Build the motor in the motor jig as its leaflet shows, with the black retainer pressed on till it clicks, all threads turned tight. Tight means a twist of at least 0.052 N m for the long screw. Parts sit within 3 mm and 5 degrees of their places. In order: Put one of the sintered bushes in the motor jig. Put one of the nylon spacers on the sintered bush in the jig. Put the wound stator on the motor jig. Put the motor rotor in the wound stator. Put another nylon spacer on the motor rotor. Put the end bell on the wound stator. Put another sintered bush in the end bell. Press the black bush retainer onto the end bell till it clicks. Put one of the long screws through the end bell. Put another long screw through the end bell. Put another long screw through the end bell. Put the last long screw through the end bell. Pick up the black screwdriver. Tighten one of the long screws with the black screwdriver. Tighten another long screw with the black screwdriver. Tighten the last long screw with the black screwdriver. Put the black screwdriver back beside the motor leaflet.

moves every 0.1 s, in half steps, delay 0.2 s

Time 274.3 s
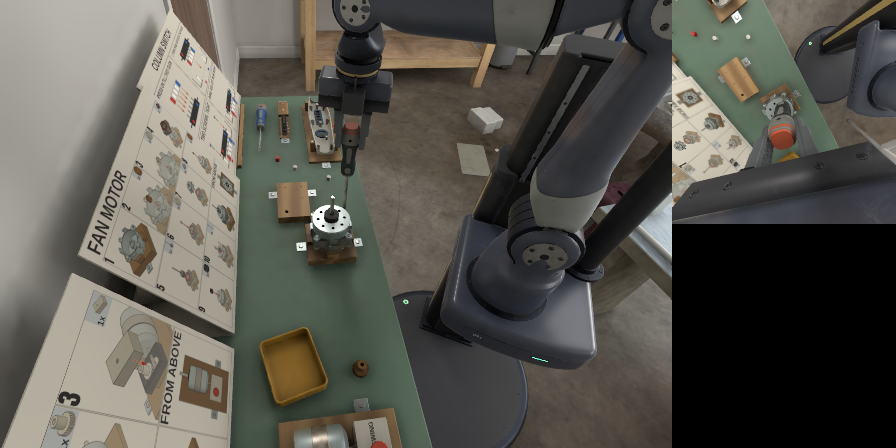C548 R511600387500600500599500512030e590526358

R506500503500382500500
R504500504500384500500
R503498506500382500500
R503498506500384500500
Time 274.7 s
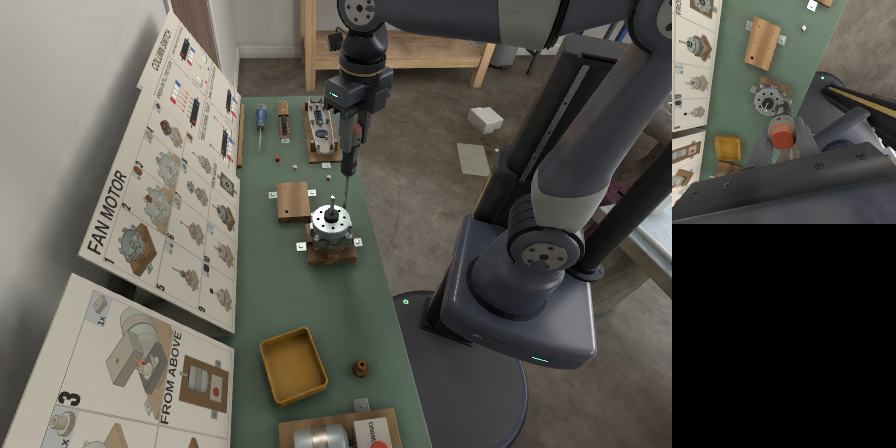C548 R513600388500600500562500578030e591526358

R500500506500382500500
R497500506501382499500
R497500506500384500500
R497498506500382500500
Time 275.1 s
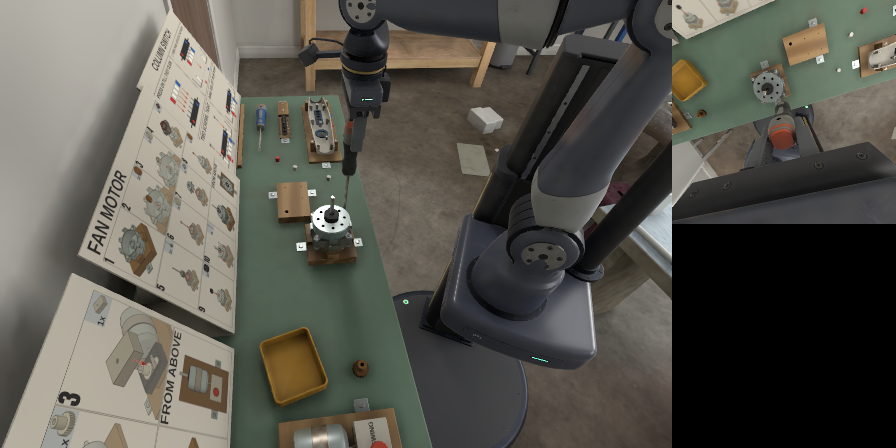C548 R513600390500600500467500594030e591526359

R496498504500380500500
R494500503500382500500
R494500500500384500500
R494500500501384501500
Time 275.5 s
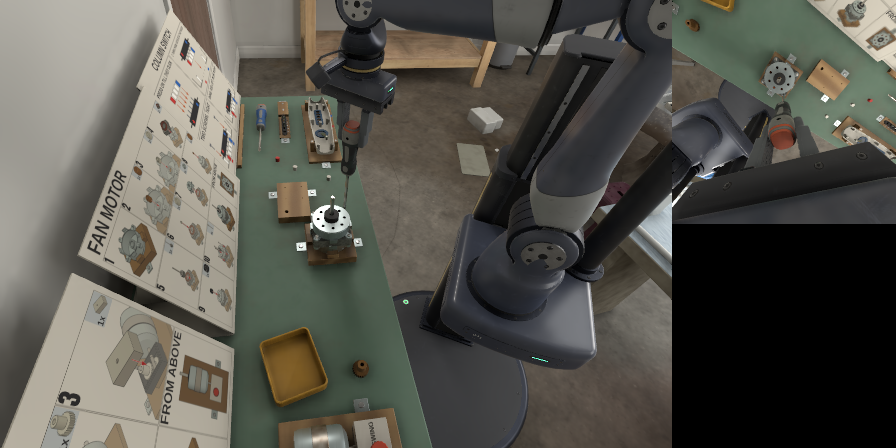C548 R512599391500600500405500532030e589527359

R493500498500386500500
R494500497500392500500
R494500497500414500500
R499502499499484501500
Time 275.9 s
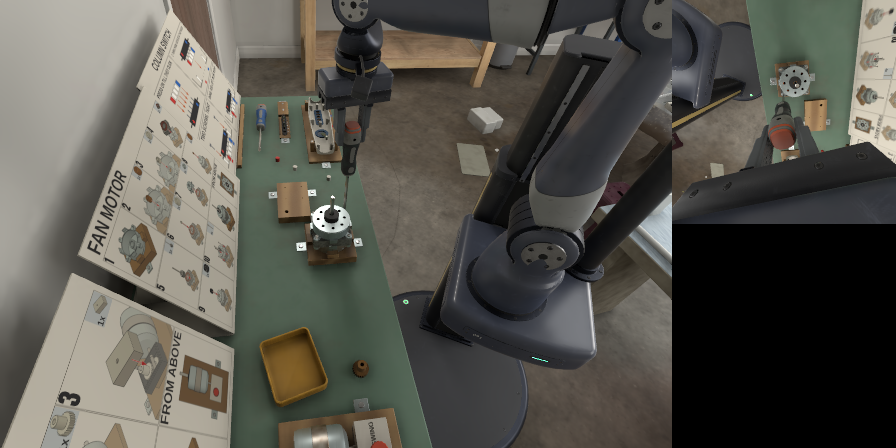C548 R511600391500600500414500449030e588527360

R504504502499558501500
R507506502501598501500
R506506500500614500500
R506506500500618500500
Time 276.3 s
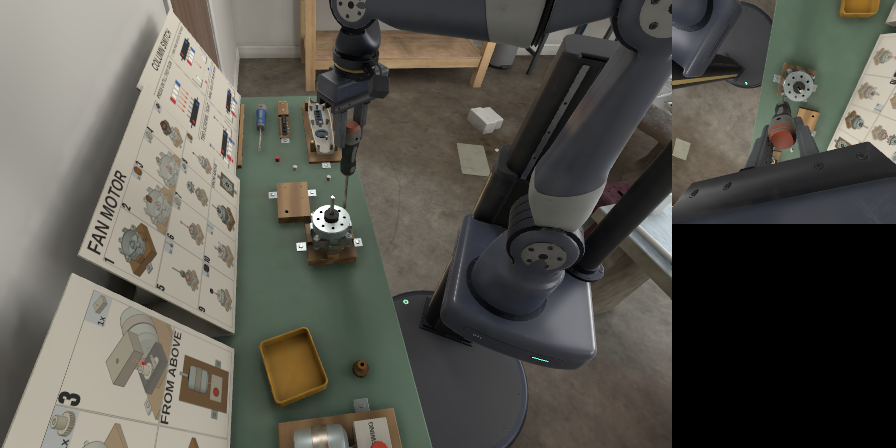C548 R511600391500600500417500444030e588527360

R506506497500620500500
R507506496500620500500
R506506495500620500500
R504506493500620500500
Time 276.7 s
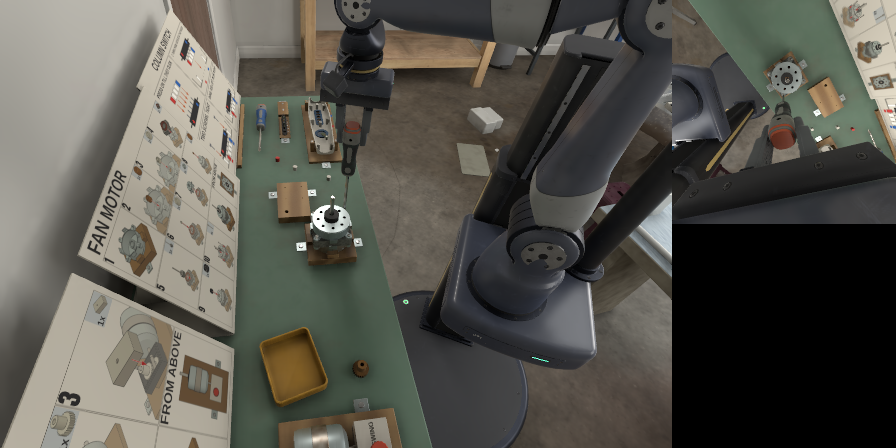C548 R512600391500600500408500538030e590526359

R502506493500620500500
R502506493499620501500
R499506493499618501500
R497506491500618500500
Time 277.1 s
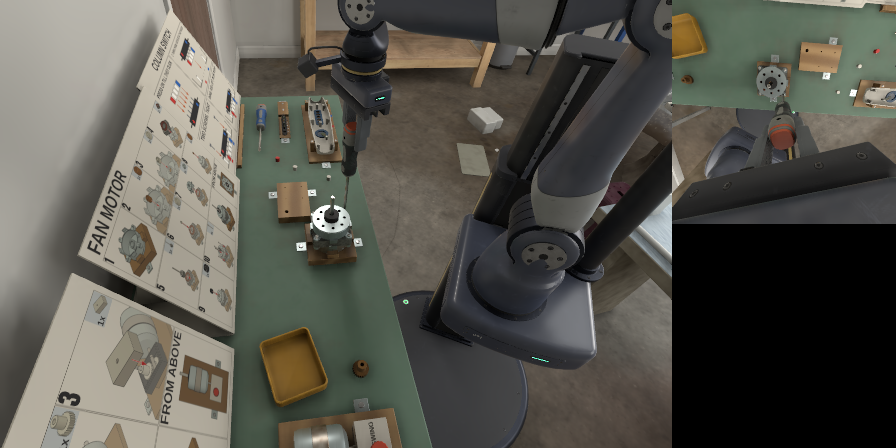C548 R513600390500600501472500596030e591526358

R496506493500620500500
R496506493499620501500
R495506494499618501500
R493506496500622500500
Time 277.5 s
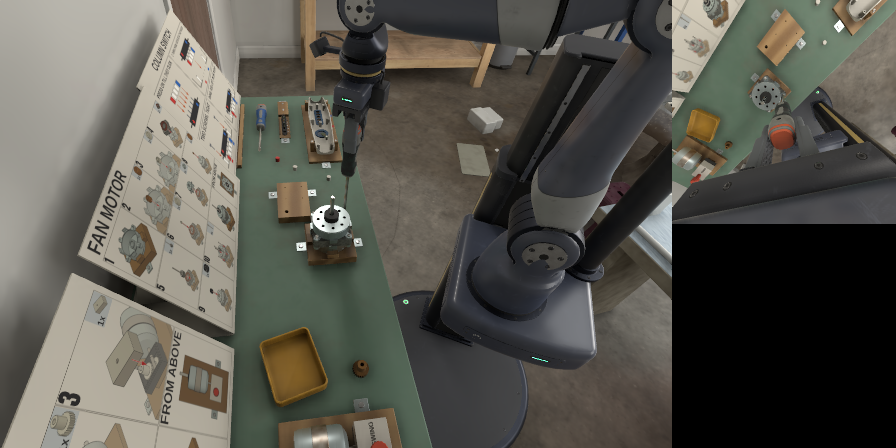C548 R513600388500600500548500588030e591526358

R493506498500620500500
R493506501499618501500
R493506501500618500500
R493506501500620500500
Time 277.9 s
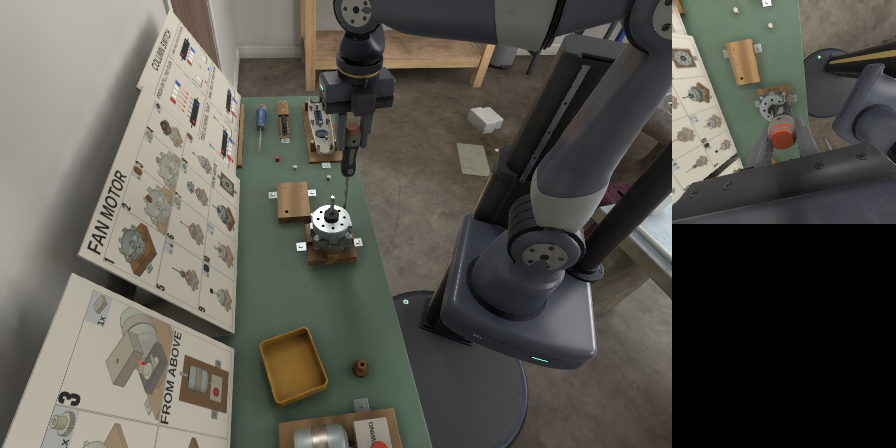C548 R512600388500600500599500517030e590526359

R494506503501620501500
R496506504501618501500
R497506506500616500500
R498504507500608500500
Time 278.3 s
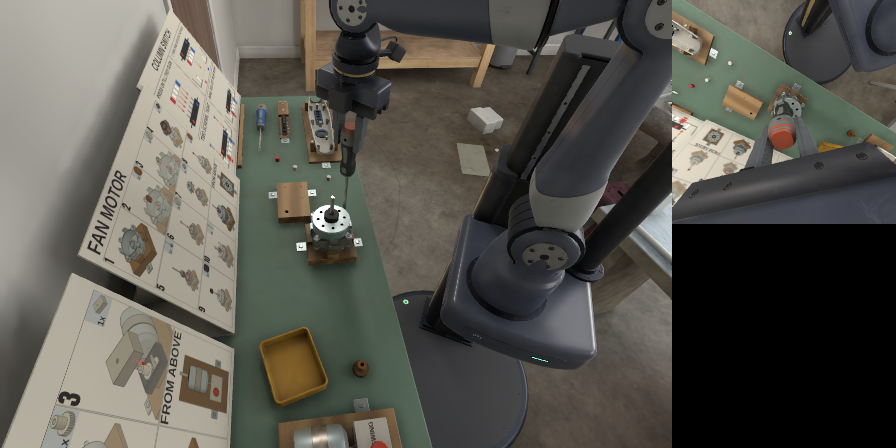C548 R510600388500600500575500433030e589527359

R500504506500596500500
R500504503500558500500
hold
hold
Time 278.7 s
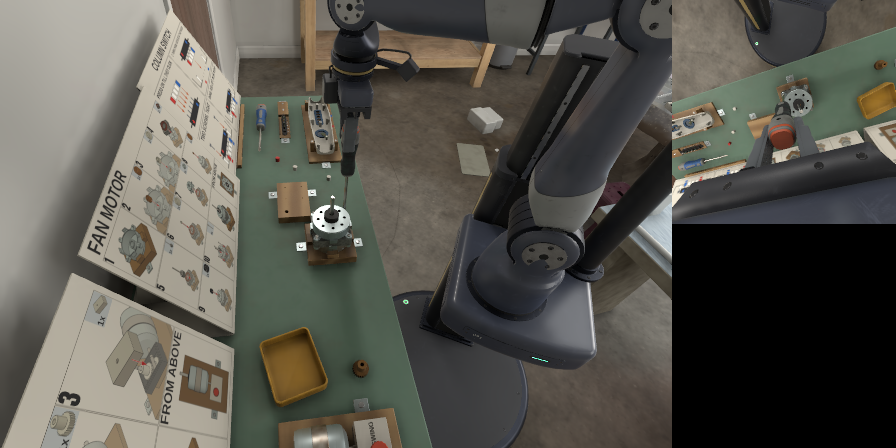C548 R510600390500600500500500400030e588527360

R500504497501502501500
hold
hold
R499500499500460500500
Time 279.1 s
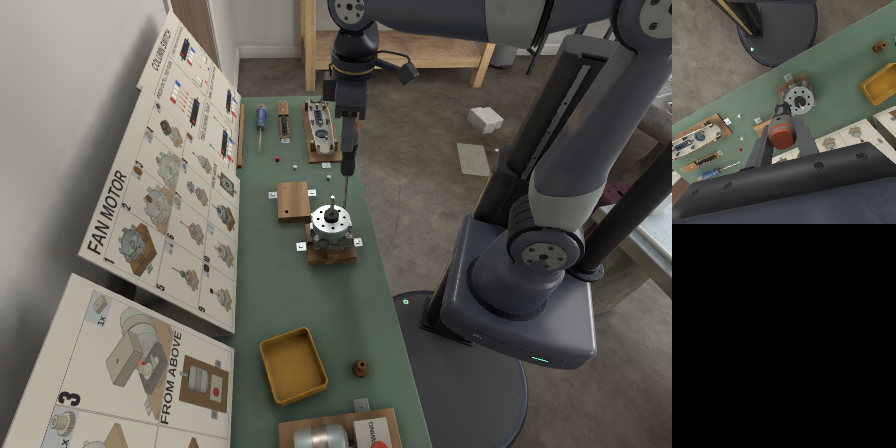C548 R510600389500600500496500400030e588527359

R499498496500420500500
R502498493500398500500
R503498492500388500500
R504498493500384500500
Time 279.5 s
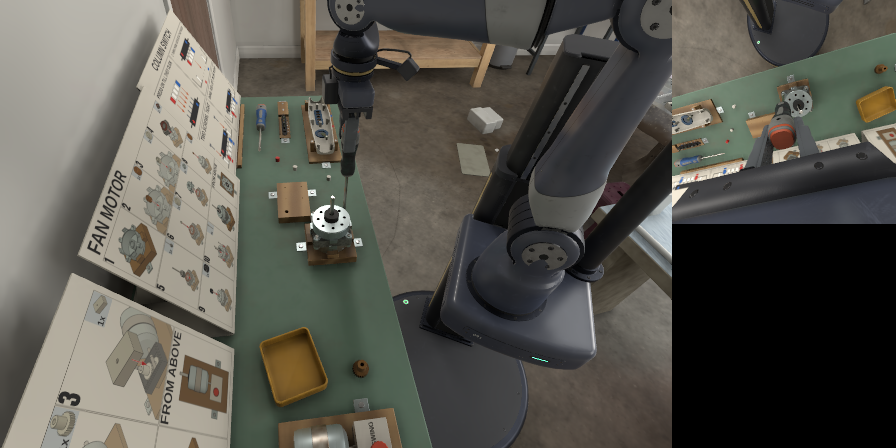C548 R510600389500600500525500403030e588527359

R504498496500384500500
R506500497500380500500
R509500497500382500500
R507500499500384500500
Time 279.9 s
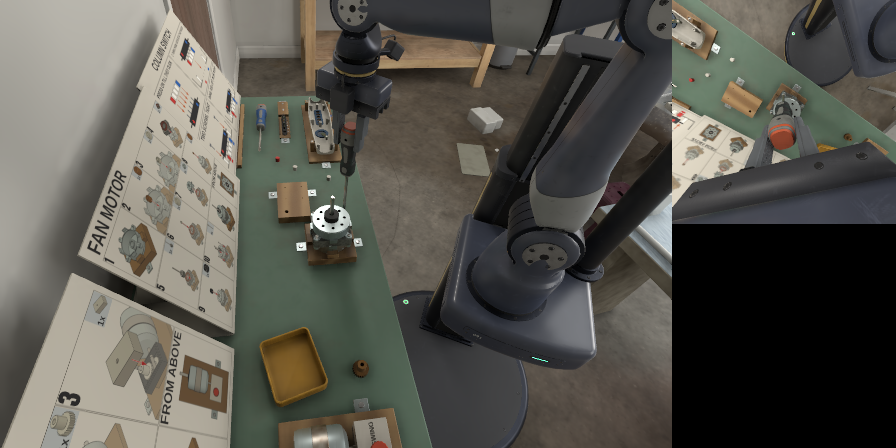C548 R510600388500600501590500457030e589527359

R506500500499384499500
R506498503499384499500
R506498503500384500500
R506500503500382500500
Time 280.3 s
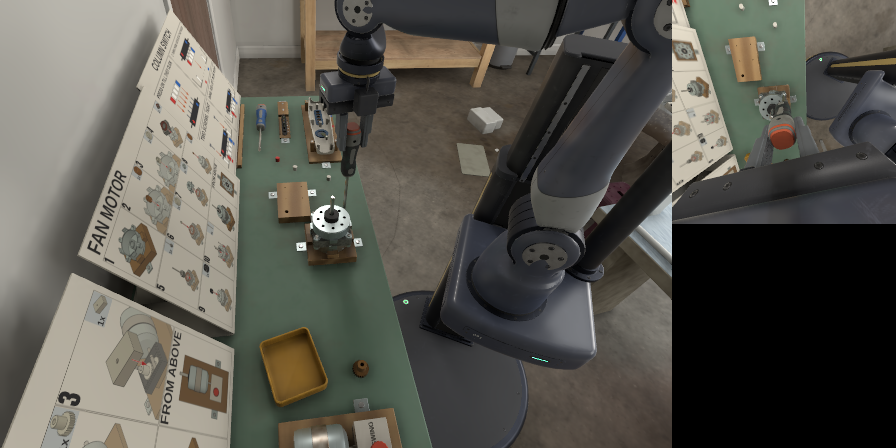C548 R512600388500600500590500544030e591526358

R504500504500382500500
R503500506500382500500
R500498506500384500500
R498498507500382500500
